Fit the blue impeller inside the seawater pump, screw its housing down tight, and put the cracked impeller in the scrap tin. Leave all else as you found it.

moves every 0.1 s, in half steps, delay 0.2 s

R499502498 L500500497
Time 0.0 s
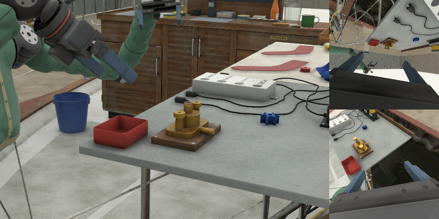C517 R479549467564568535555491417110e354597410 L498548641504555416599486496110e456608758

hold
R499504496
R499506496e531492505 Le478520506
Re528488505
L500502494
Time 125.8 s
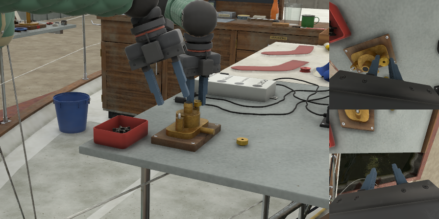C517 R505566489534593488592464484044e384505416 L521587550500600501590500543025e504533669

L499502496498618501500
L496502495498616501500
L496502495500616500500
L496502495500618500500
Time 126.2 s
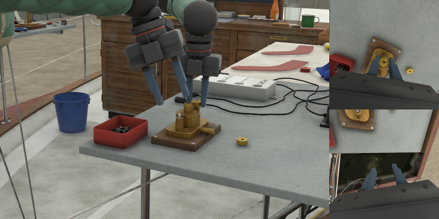C517 R505566489534593488592464484044e384505416 L521587550500600501593500462025e506527670

L496502495498616501500
L496502495498616501500
L496502495500614500500
L495502497500616500500
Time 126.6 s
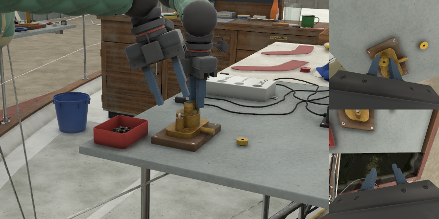C517 R505566489534593488592464484044e384505416 L522587550500600500534500406025e507522670

L495502497500614500500
L496502498500614500500
L496502498501614502500
L496502498501616502500
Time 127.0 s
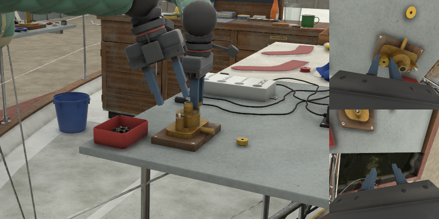C517 R505566489534593488592464484044e384505416 L522587550501600500453500412025e508517669

L496502498500608500510
L496502498500570500500
hold
hold
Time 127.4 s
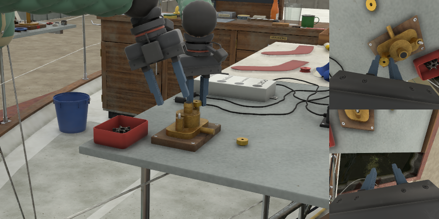C517 R505566489534593488592464484044e384505416 L521587550500600500405500470025e509513669

hold
L499500498500500500500
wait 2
L499500498500454500500
L499500498500408500500e495508531
L497502500500388500500
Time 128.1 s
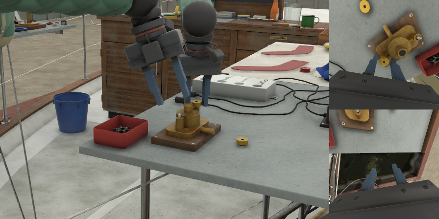C517 R505566489534593488592464484044e384505416 L521587550500600500403500475035e509513669

L497502497500386500500
L497502497500384500500
L497500497500386500500
L497500500500386500500
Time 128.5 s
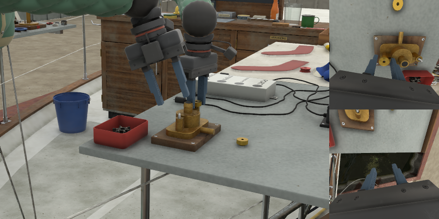C517 R505566489534593488592464484044e384505416 L521587550500600500445500417035e509516669

L497500500500386500500
L497502500500386500500
L499500498502386499500
L499502498502386499500
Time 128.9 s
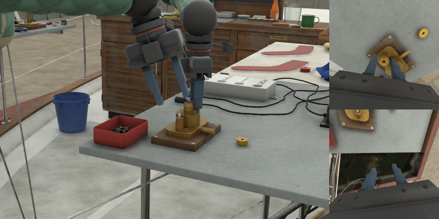C517 R505566489534593488592464484044e384505416 L521587550500600500525500403035e507520670

L497502497500386500500
L499502498500384500500
L499500498500386500500
L497500500500386500500
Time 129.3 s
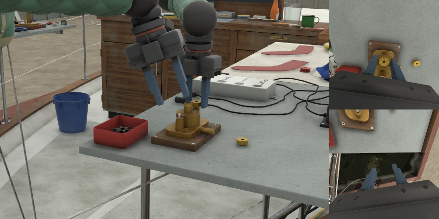C517 R505566489534593488592464484044e384505416 L521587550500600500588500453035e506526670

L497500497499386498500
L496502498502386499500
L499500498502386499500
L499502498500386500500
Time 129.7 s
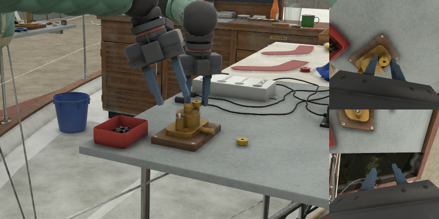C517 R505566489534593488592464484044e384505416 L521587550500600500594500535035e504531670

L499502498500386500500
L497502500500386500500
L499500498502386499500
L497502500502386499500
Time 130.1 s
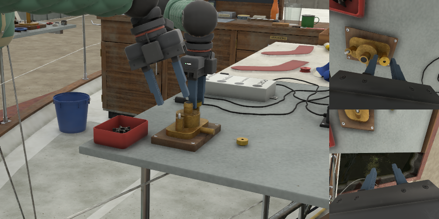C517 R505566489534593488592464484044e384505416 L521587550500600500537500593035e502538669

L497500497500392500500
L497502497500432500500
L499500498500472500500
hold
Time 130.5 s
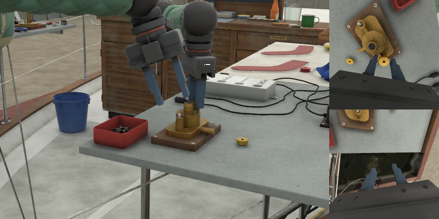C517 R505566489534593488592464484044e384505416 L521587550500600500459500591035e499545668

L497502500500500500483
hold
hold
hold
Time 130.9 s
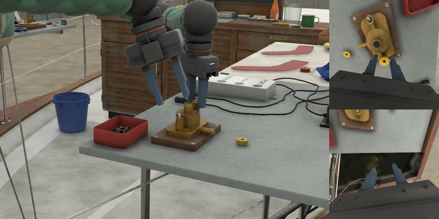C517 R505566489534593488592464484044e384505416 L521587550500600500448500585032e499546668

L497500497502508499500
L497500497502546499500
L497500497500588500490
L497502497500610500500
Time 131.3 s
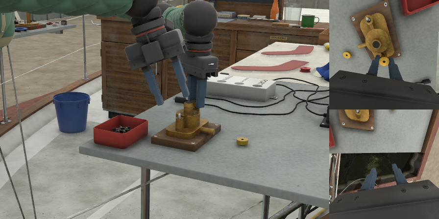C517 R505566489534593488592464484044e384505416 L521587550500600500453500588026e499546668

L497502497500616500500
L497502497500616500500
L497502497500614500500
L497502497500614500500
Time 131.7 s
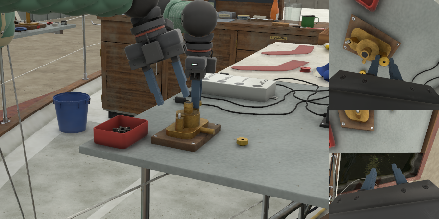C517 R505566489534593488592464484044e384505416 L521587550500600500529500596025e502539669

L497502497500614500500
L497502497500614500500
L497502497500616500500
L497502497500614500500
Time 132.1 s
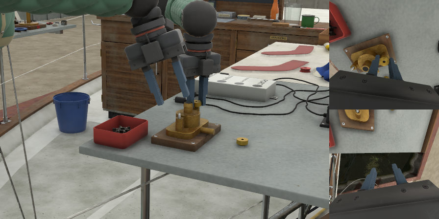C517 R505566489534593488592464484044e384505416 L521587550500600500591500542025e504533670

L497502497500616500500
L497502497500614500500
L497502497500614500500
L497502497500616500500
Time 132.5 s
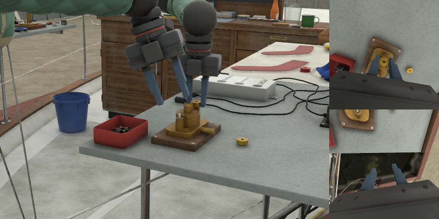C517 R505566489534593488592464484044e384505416 L521587550500600500593500462025e506527670

L497502497500616500500
L497502497500616500500
L497502497500614500500
L497502497500616500500
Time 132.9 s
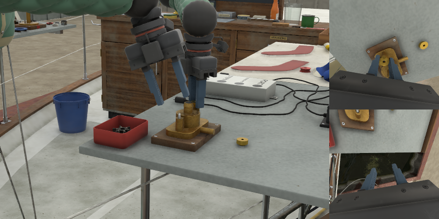C517 R505566489534593488592464484044e384505416 L521587550500600500534500406025e507522670

L497502497500614500500
L497502497500616500500
L497502497500616500500
L497502497500614500500e501478526
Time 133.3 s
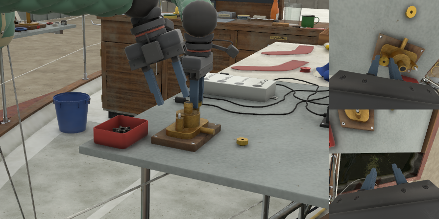C517 R505566489534593488592464484044e384505416 L521587550500600500452500412025e508517669

L497502497500608500510
L497502497500568500500
hold
hold
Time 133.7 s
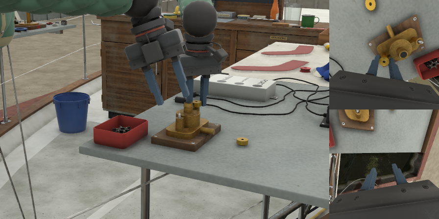C517 R505566489534593488592464484044e384505416 L521587550500600500404500471035e509513669

hold
hold
L497500500500454500500
L499500498500408500500
L499502498502388499500
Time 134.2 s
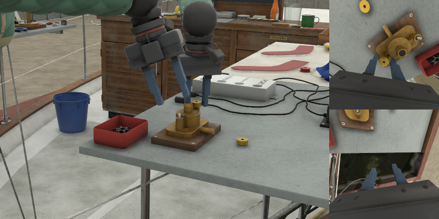C517 R505566489534593488592464484044e384505416 L521587550500600500404500472035e509512669

L499502498502386499500
L497500497500384500500
L497500500500384500500
L497500500500386500500
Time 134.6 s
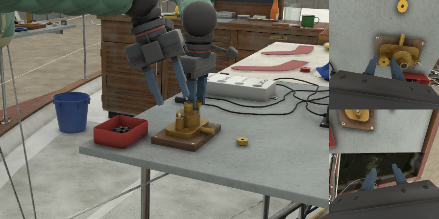C517 R505566489534593488592464484044e384505416 L521587550500600500454500411035e509516669

L499502498499386498500
L499502498502384499500
L497500497500384500500e492516531
L497500497500386500500
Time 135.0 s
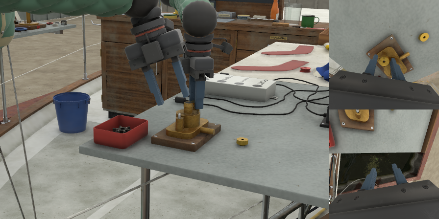C517 R505566489534593488592464484044e384505416 L521587550500600500535500406035e507521670

L497500500500386500500
L497502500502384499500
L499502498502386499500
L497502497500386500500
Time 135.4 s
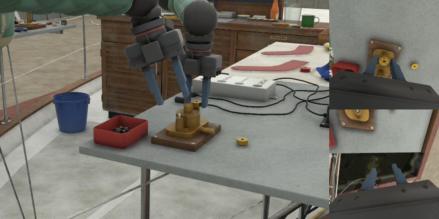C517 R505566489534593488592464484044e384505416 L521587550500600500593500463035e506525670

L499500498499384498500
L499500498500386497500
L499500498500386500500
L496502498500384500500
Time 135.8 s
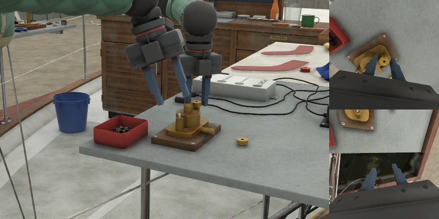C517 R505566489534593488592464484044e384505416 L521587550500600500590500543035e505530670

L497502500500384500500
L499500498502386499500
L499502498502388499500
L497500497500386500500
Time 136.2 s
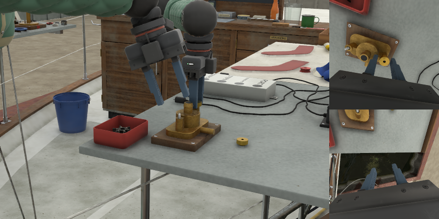C517 R505566489534593488592464484044e384505416 L521587550500600500527500596035e502537669

L496502498500392500500
L497502500500432500500
L499502498
hold
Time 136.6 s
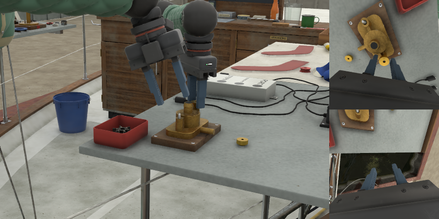C517 R505566489534593488592464484044e384505416 L521587550500600500452500588035e500544668

L497500497500500500483
hold
hold
hold
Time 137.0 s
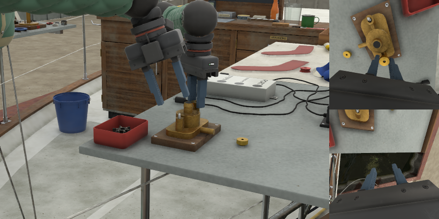C517 R505566489534593488592464484044e384505416 L521587550500600500448500585026e499545668

L499500498502508499500
L499500498500546500500
L499500498500588500490
L499502498500612500500
L499502498500618500500
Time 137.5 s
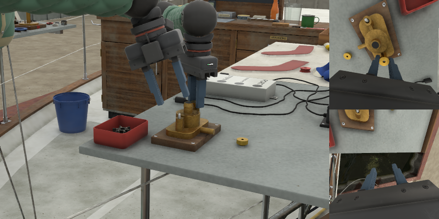C517 R505566489534593488592464484044e384505416 L521587550500600500459500591025e500544668

L499502498500618500500
L497502497500616500500
L497502497500614500500
L497502497500614500500
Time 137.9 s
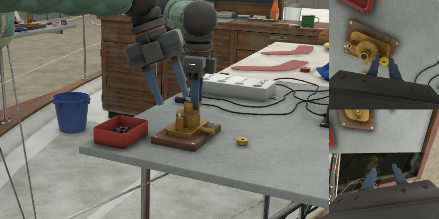C517 R505566489534593488592464484044e384505416 L521587550500600500539500592025e502537669

L497502497500614500500
L497502497500614500500
L497502497500614500500
L497502497500612500500
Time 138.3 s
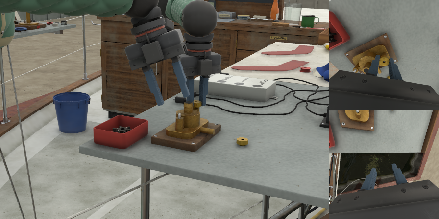C517 R505566489534593488592464484044e384505416 L521587550500600500595500532025e505530670

L497502497500612500500
L497502497500616500500
L497502497500616500500
L497502497500618500500
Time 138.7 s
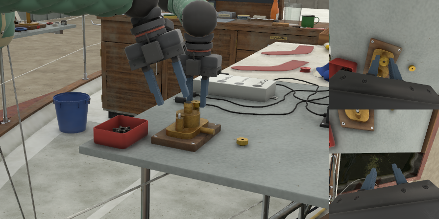C517 R505566489534593488592464484044e384505416 L521587550500600500588500453025e506525670

L497502497500616500500
L497502497500616500500
L497502497500614500500
L496502498500616500500
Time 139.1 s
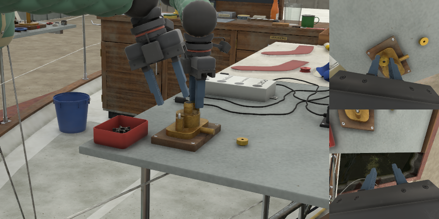C517 R505566489534593488592464484044e384505416 L521587550500600500523500403025e508520670

L496502498500616500500
L496502498500614500500
L496502498500616500500
L496502498500608500511
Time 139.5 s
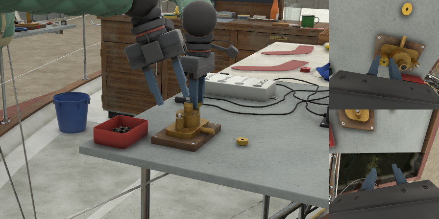C517 R505566489534593488592464484044e384505416 L521587550500600500444500417025e509516669

L496502498500568500500
L496502498500526500500
L499500498
hold
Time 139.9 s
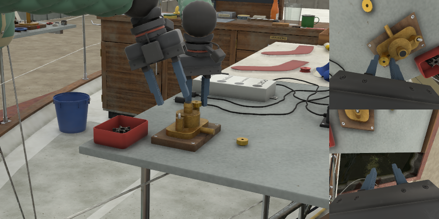C517 R505566489534593488592464484044e384505416 L521587550500600500404500473036e509513669

hold
hold
L499500498502456499500
L499500498502412499500e495506531
L497502497500392500500
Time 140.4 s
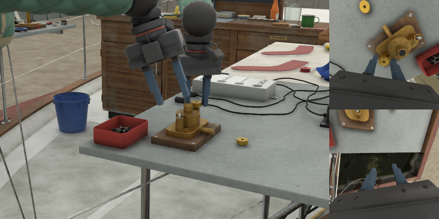C517 R505566489534593488592464484044e384505416 L521587550500600500403500476036e509513669

L499500498500390500500
L497502500500392500500
L499500498500392500500
L497502500500394500500
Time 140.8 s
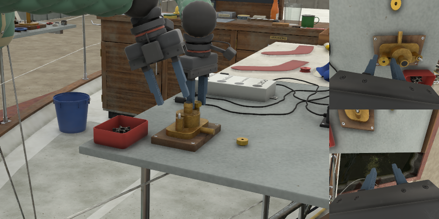C517 R505566489534593488592464484044e384505416 L521587550500600500441500419036e509515669

L497500497500390500500
L497500497500392500500
L497502500500392500500
L499500498499390498500
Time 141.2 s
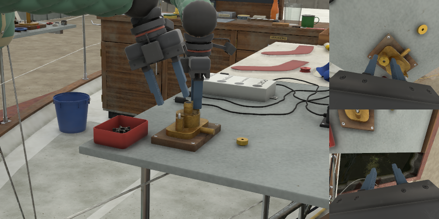C517 R505566489534593488592464484044e384505416 L521587550500600500516500401036e508519669

L499502498500392497500
L497502497502392499500
L496500498500392500500
L497500500500394500500
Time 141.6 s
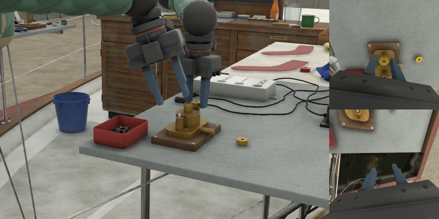C517 R505566489534593488592464484044e384505416 L521587550500600500581500442036e507524670

L498502501500392500500
L499500498500390500500
L497502497500394500500
L497500497502392499500e490520528
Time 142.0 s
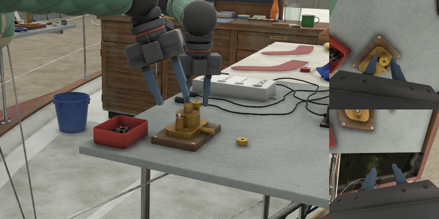C517 R505566489534593488592464484044e384505416 L521587550500600500599500517036e505530670

L499502498502392499500
L499500498500394497500
L497502500500392500500
L499502498500394500500
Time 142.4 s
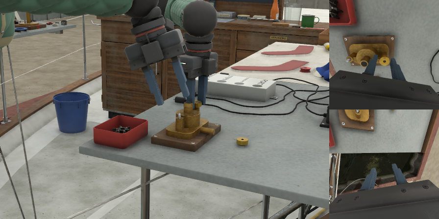C517 R505566489534593488592464484044e384505416 L521587550500600500558500581036e503534669

L499500498500392500500
L496502498502390499500
L499500498502394499500
L497502497500392500500
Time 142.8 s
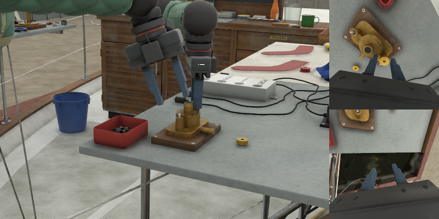C517 R505566489534593488592464484044e384505416 L521587550500600500483500599036e501541669

L499500498500400500500
L497502500500434500500
hold
L496502498502496499500
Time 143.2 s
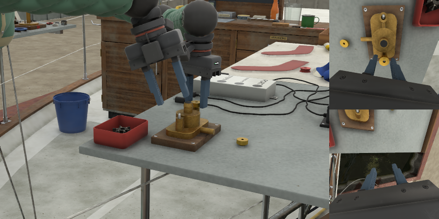C517 R505566489534593488592464484044e384505416 L521587550499600500420500559036e498548668

L497500497502500499464
hold
hold
L499502498
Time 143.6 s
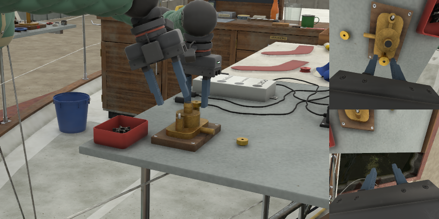C517 R505566489534593488592464484044e384505416 L521587550500600500413500550036e497549667

L499502498500508500500
L499502498500544500500
L499502498500584500500
L499502498500606500500
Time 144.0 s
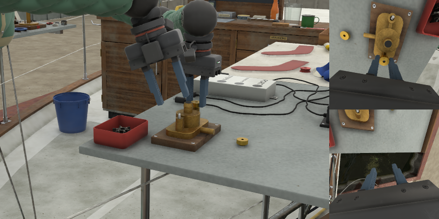C517 R505566489534593488592464484044e384505416 L521587550500600501414500552026e497549667

L499502498500608500500
L499502498500608500500
L499502498500610500500
L499502498500610500500
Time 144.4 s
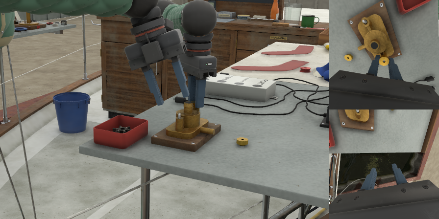C517 R505566489534593488592464484044e384505416 L521587550500600500466500594026e500543669

L500502497500610500500
L500502497501608502500
L499502496500608500500
L499502496500610500500
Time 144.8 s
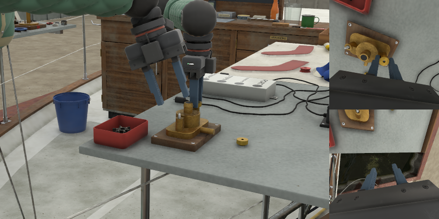C517 R505566489534593488592464484044e384505416 L521587550500600500543500590026e503536670

L499502496500610500500
L499502496500608500500
L499502496500608500500
L499502496500608500500
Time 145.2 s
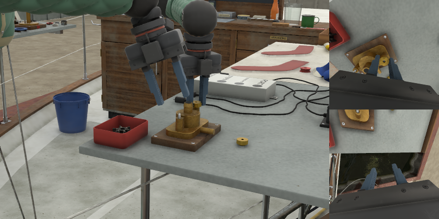C517 R505566489534593488592464484044e384505416 L521587550500600501594500533026e505530670

L496502495498612501500
L496502495498610501500
L496502495500610500500
L496502495500608500500
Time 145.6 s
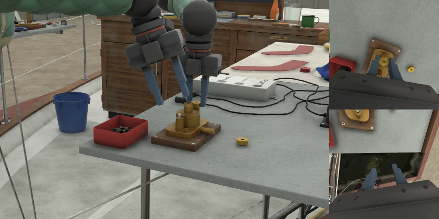C517 R505566489534593488592464484044e384505416 L521587550500600501590500457026e506525670

L496502495501610502500
L496502495501610502500
L495502497501608502500
L495504497501608502500
